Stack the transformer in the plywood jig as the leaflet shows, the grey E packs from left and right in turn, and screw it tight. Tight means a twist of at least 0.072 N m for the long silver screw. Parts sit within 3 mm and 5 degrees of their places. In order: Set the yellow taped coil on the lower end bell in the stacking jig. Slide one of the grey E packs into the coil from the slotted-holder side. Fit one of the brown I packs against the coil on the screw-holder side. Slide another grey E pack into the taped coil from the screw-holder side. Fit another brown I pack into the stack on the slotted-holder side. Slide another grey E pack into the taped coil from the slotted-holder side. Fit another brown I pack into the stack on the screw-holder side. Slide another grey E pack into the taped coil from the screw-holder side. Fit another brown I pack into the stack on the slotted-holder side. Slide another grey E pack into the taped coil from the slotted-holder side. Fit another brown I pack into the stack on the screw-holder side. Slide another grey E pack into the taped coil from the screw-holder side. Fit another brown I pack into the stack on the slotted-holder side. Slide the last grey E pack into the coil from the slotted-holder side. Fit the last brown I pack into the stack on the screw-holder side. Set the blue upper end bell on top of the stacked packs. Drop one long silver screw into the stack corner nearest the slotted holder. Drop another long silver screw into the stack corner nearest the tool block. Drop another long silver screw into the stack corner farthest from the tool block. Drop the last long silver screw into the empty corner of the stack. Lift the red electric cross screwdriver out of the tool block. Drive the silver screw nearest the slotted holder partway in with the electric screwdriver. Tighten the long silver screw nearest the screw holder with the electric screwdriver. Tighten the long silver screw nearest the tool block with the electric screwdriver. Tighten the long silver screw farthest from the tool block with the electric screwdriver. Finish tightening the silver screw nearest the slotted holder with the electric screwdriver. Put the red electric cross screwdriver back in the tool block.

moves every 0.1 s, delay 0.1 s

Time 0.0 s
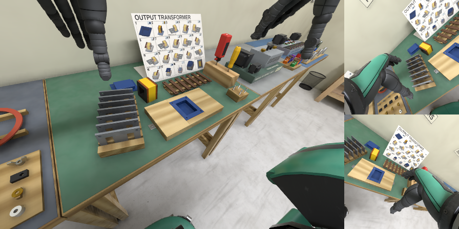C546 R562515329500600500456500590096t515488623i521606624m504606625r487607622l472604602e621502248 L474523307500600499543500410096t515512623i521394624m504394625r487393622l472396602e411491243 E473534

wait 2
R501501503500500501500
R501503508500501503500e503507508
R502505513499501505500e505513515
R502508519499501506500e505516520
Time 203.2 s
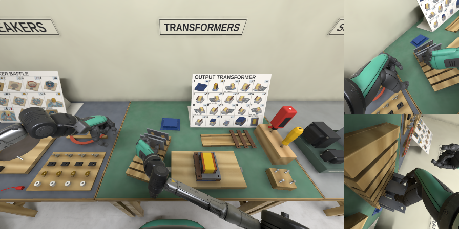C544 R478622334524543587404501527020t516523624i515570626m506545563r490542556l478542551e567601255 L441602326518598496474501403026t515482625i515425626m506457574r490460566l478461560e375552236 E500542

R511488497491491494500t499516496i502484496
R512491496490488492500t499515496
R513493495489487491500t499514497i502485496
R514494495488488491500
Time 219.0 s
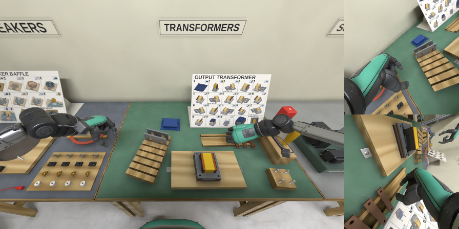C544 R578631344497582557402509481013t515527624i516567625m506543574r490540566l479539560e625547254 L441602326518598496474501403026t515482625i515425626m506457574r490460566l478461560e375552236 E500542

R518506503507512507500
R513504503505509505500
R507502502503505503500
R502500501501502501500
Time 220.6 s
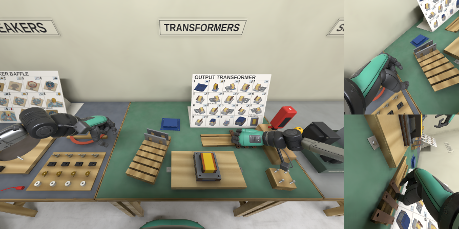C544 R585637345500577564400501499013t515527624i516567625m506543574r490540566l479539560e625551252 L441602326518598496474501403026t515482625i515425626m506457574r490460566l478461560e375552236 E500542

R500506500e498509499
R500504500e499505499
Re500501498
hold
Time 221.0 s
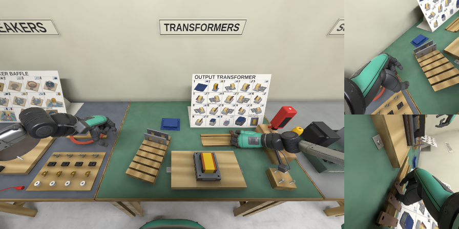C544 R585640345500577564400501499013t515527624i516567625m506543574r490540566l479539560e624553251 L441602326518598496474501403026t515482625i515425626m506457574r490460566l478461560e375552236 E500542

hold
hold
Rt500502500i499498500
Rt500504500i500496500
Ri500496500
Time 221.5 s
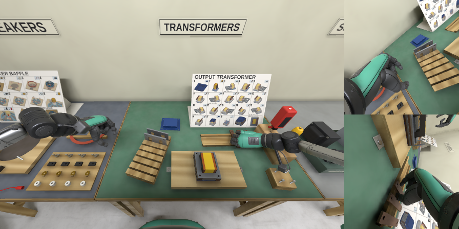C544 R585640345500577564400501499010t515529624i515565625m506543574r490540566l479539560e624553251 L441602326518598496474501403026t515482625i515425626m506457574r490460566l478461560e375552236 E500542

Rt500503500i500495500
Rt500503500i500496500
Rt500499500i500499500
Rt501506499i501493498m500500499r500500499l500500499
Rt501514496i502486495m500500497r500500497l500500497
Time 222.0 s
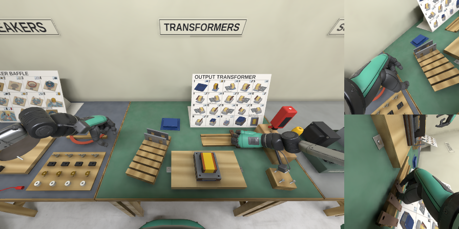C544 R585639345500577564400501499007t515530624i515562626m506543574r490540566l479539560e625553251 L441602326518598496474501403026t515482625i515425626m506457574r490460566l478461560e375552236 E500542

Rt502520493i503482493
Rm500500497r500500497l501500497
Rt502519493i503482493m500500497r500500497l501501497
Rm500500497r500500497
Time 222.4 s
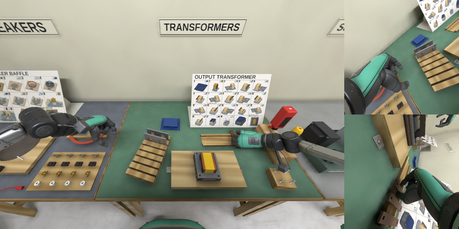C544 R585639345500577564400501499004t515532624i516560625m507543570r490540563l479539556e624553251 L441602326518598496474501403026t515482625i515425626m506457574r490460566l478461560e375552236 E500542

Rm500500497r500500497l500500498
Rm500500497r500500497l500500498
R500497500
R500493500m500500497r500501498l500501498
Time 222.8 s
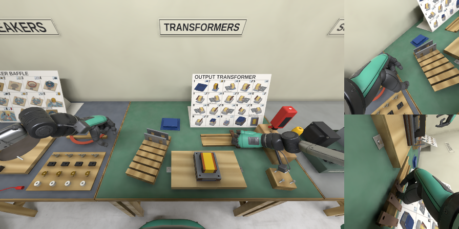C544 R585639345500577564400501499004t515532624i516560625m507544566r490540559l479540553e625553251 L441602326518598496474501403026t515482625i515425626m506457574r490460566l478461560e375552236 E500542

R500486500
R498479500
R493472502501499501500m500501498r500501499l500501499
R485468505502497503500
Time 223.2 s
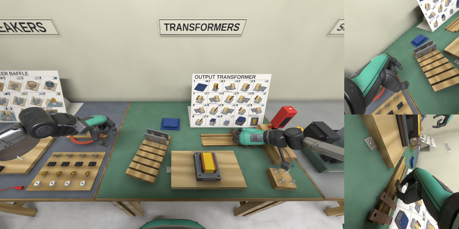C544 R583631346499576565400500498005t515532624i516560625m507544564r490541557l479541552e626549249 L441602326518598496474501403026t515482625i515425626m506457574r490460566l478461560e375552236 E500542

R475467508502495505500
R465468510503493507500r499501499
R459468511505492509500
R458467510506491510500
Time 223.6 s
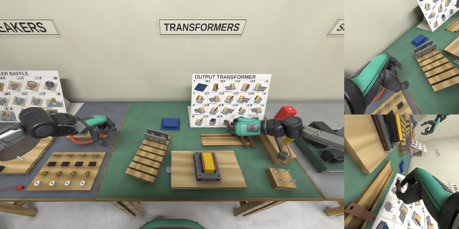C544 R569617350485572567401490489005t515532624i516560625m507545563r490542556l478542551e626548251 L441602326518598496474501403026t515482625i515425626m506457574r490460566l478461560e375552236 E500542

R458465507507492511500
R462463503508494512500
R474462497509496511500e500506493
R488463492509500510500e504503483
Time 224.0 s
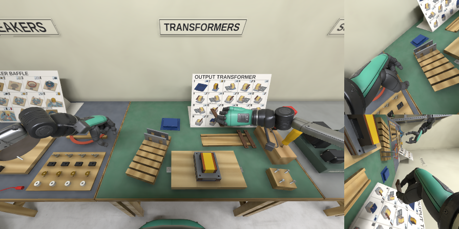C544 R553601352468561573405477478005t515532624i516560625m507545563r490542556l478542551e625551252 L441602326518598496474501403026t515482625i515425626m506457574r490460566l478461560e375552235 E500542

R505472488507503508500e507495477
R517482486504506505500e509486475
R522487487503507503500e508484475
R519494489501505501500e505489481
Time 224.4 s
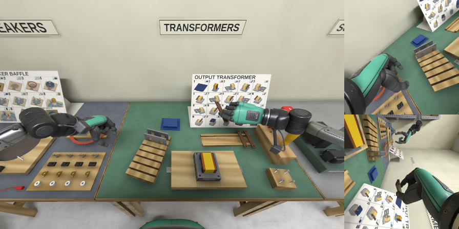C544 R558592347469553579406471483005t515532624i516560625m507545563r490542556l478542551e628547242 L441602326518598496474501403026t515482625i515425626m506457574r490460566l478461560e375552236 E500542

R516499491500504499500
R515501492499504499500
R515501492499504499500
R515501492499504499500
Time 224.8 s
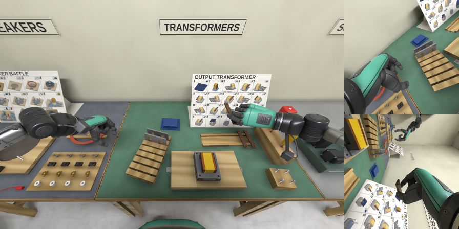C544 R565592343475554580405472489005t515532624i516560625m507545563r490542556l478542551e629544235 L441602326518598496474501403026t515482625i515425626m506457574r490460566l478461560e375552236 E500542

R516501491499504499500
R526503485497506497500e496516468
R539507477494509495500e492522455
R546509470492511493500e488520450
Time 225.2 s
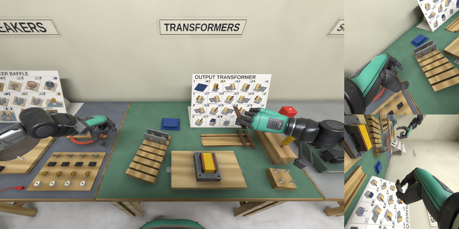C544 R576593336484558579403475499005t515532624i516560625m507545563r490542556l478542551e627549222 L441602326518598496474501403026t515482625i515425626m506457574r490460566l478461560e375551235 E500542

R546510467491511492500e485517453
R544509466490510491500e482516459
R541509465489509490500e480516463
R537507467490509491500e479517469
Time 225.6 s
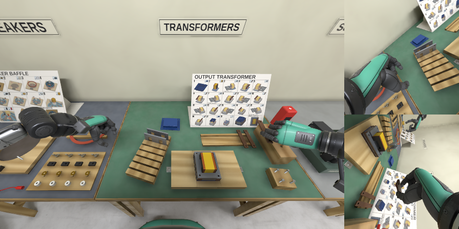C544 R596598322504570572402489516005t515532624i516560625m507545563r490542556l478542551e620557204 L441602326518598496474501403026t515482625i515425626m506457574r490460566l478461560e375551236 E500542

R532507470491508492500e479519476
R524505478493505494500e483519485
R514502486495503496500e487516493
R506501494497502498500e493510498
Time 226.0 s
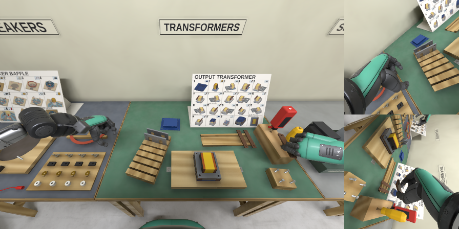C544 R607600311516576563403500525005t515532624i516560625m507545563r490542556l478542551e612564196 L441602326518598496474501403026t515482625i515425626m506457574r490460566l478461560e375551236 E500542

hold
hold
hold
hold
